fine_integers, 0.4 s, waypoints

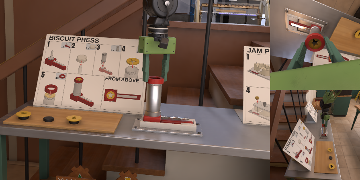R 992 -49 160, 0 0 -100, -100 -4 0, 57. Base. Camera 501 -1031 373, 39 90 -22, 92 -38 5
99227,-4853,15954,-22659,21746,4,5680,0,0,0

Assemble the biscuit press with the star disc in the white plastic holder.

99231,-4857,15962,-14460,27877,-2,4532,-1,2,0
